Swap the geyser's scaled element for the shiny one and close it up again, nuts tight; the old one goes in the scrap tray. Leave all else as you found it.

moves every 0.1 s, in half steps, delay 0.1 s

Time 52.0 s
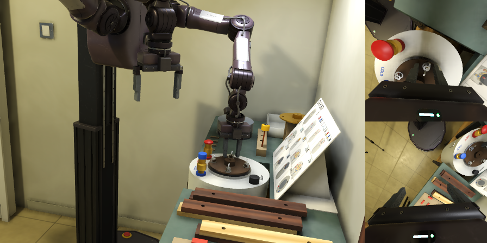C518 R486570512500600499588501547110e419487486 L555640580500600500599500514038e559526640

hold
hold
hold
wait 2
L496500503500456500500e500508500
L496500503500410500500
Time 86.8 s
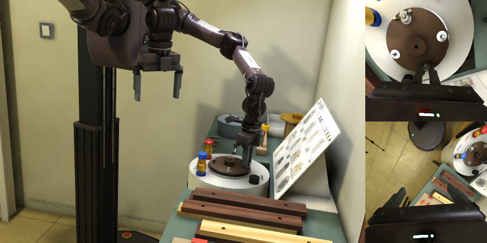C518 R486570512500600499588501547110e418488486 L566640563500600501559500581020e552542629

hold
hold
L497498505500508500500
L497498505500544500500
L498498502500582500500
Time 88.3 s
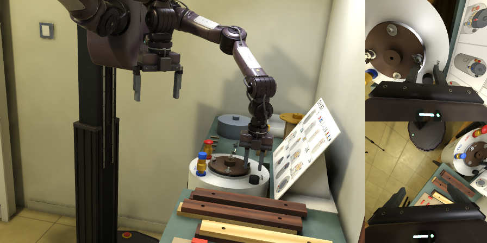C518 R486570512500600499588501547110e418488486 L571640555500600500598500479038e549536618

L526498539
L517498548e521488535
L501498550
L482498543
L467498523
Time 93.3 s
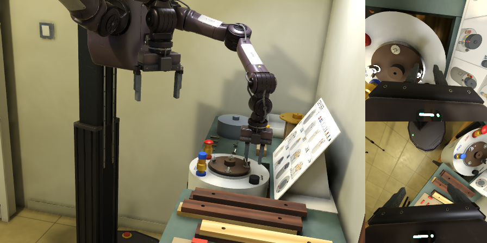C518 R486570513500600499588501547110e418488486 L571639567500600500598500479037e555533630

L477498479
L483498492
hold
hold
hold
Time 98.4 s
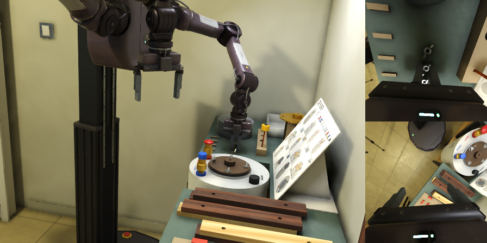C518 R486570512500600499588501547110e418488486 L565650623500600500598500479015e553536682

L498502502
hold
hold
L498500502500500502523
hold
hold
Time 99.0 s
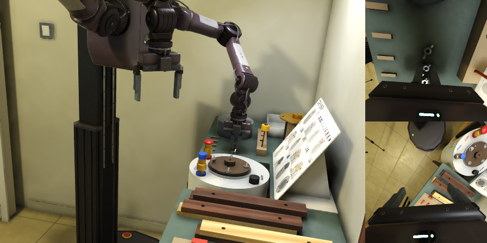C518 R486570513500600499588501547110e418488486 L565651623500600500598500479015e553536682

hold
hold
hold
hold
L498490500
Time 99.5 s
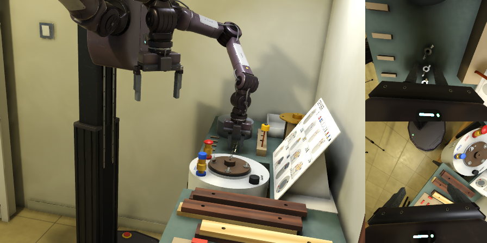C518 R486569513500600499588501547110e418488486 L565651623500600500598500479038e553536682

L498480500
L500472500
L498466498e503480506
L495450493500494500500e505474503
L491440477500490500500
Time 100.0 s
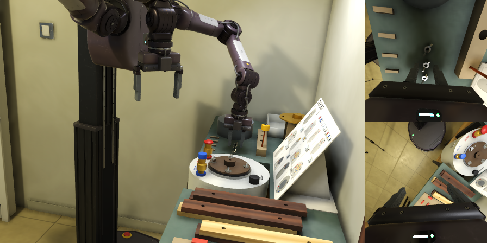C518 R486569513500600499588501547110e418488486 L565645623500600500598500479038e553533683

L480446448500488500500
L472460419500486500500
L470470405500486500500
L468474404500486500500
L470482403500484500500e515508405
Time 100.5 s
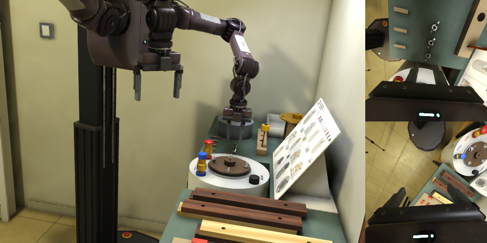C518 R486569513500600499588501547110e419488486 L560632606500600500600500490038e557531673

L470490403500484500500e508510402
L460496407500486500500e500514403
L447498415500486500500e495512408
L433498425500486500500e491500412
L425502440500486500500e487502423
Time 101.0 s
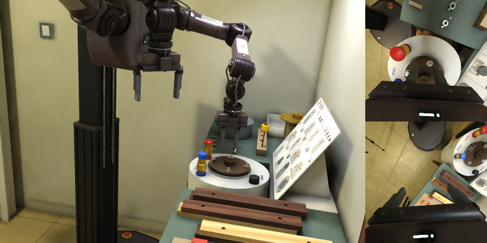C518 R486570512500600499588501547110e418488486 L550630580500600500600500505038e559534648

L440516460498490498500e484516446
L463532479498494500500e485524468
L485536494
L498530500
L500522502500500500500
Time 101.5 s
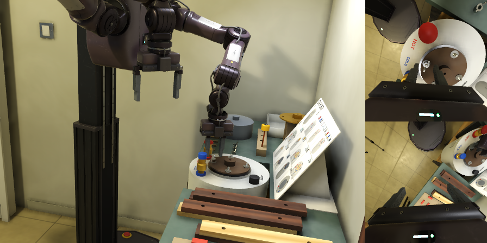C518 R486570512500600499588501547110e419488486 L537636569500600500599500513038e555538635

L498516502
hold
hold
L501498504500500498462
hold
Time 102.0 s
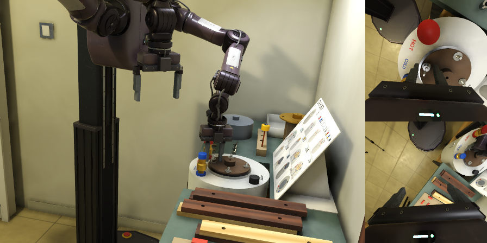C518 R486570512500600499588501547110e418488486 L537640569500600500599500513038e554540634

hold
hold
hold
hold
hold
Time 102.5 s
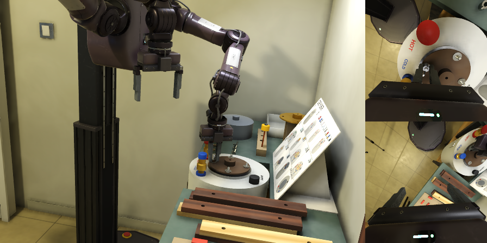C518 R486570512500600499588501547110e418488486 L537640569500600500599500513015e554540634

hold
L498498502498454500500
L498498502498408500500
L498498502500394502500e493526509
L498498502500400502523
L498498502500436500500
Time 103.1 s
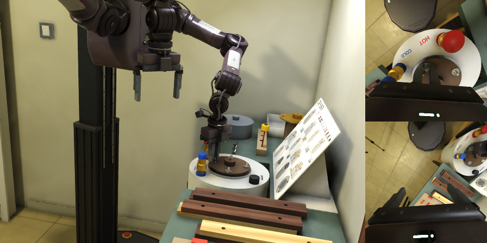C518 R486570512500600499588501547110e418488486 L537640569500600500572500570015e554544636

hold
hold
hold
hold
L500500502500508500500
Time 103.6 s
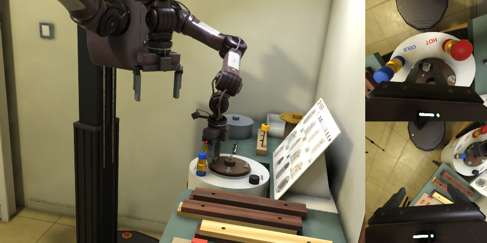C518 R486570512500600499588501547110e418488486 L537640569500600500558500582038e553546637

L500500502500542500500
L498498502498580500500e506476489
L498498502498598500500
L498498502500602500500
L499500504500602500500
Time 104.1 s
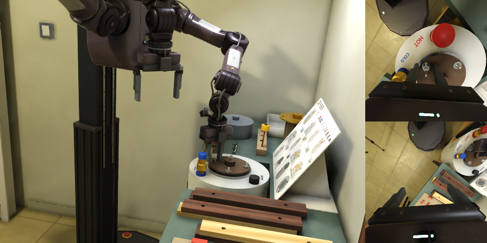C518 R486570512500600499588501547110e418488486 L537640569500600500594500534038e554542635

L497498507500594500500e506468489
L493498523500558500500
L485498538500520500500
L475500538
L469498525
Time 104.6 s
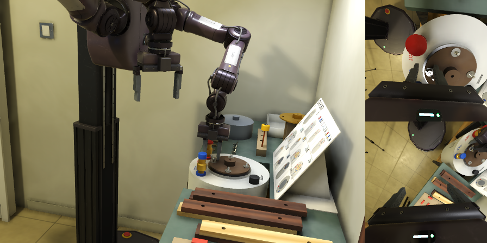C518 R486570512500600499588501547110e418488486 L534640574500600500598500478038e556537636

L464498505
L465498485
L471500468
L484498458
L498498458
